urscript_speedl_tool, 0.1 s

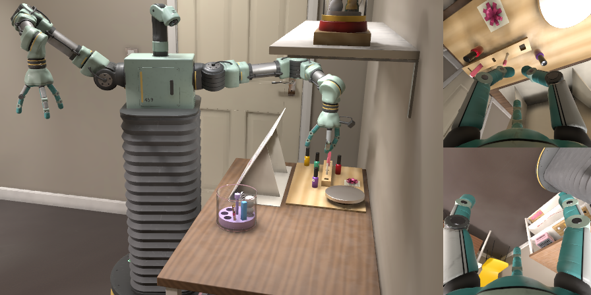R -629 401 1629, 0 100 0, 100 0 0, 142, tips 0 -82 147, 71 41 147, -71 41 147. L 413 576 1753, -1 100 1, -13 1 -99, 59, tips 0 17 147, 11 -7 146, -71 -41 146. Base. Camera 730, 0 31 95, 100 -1 0

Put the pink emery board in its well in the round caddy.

speedl(in_tool([0.000, 0.000, 0.000, 0.00, 0.00, 0.00]), a=5) # right
rq_move(0) # right
set_thumb([0.000, 0.000, 0.000]) # right
set_index([0.000, 0.000, 0.000]) # right
set_middle([0.000, 0.000, 0.000]) # right
speedl(in_tool([0.090, -0.225, -0.003, -0.03, 0.05, -1.08]), a=5) # left
rq_move(149) # left
set_thumb([0.000, 0.000, 0.000]) # left
set_index([0.000, 0.000, 0.000]) # left
set_middle([0.000, 0.000, 0.000]) # left
set_base([0.000, 0.000, 0.00])
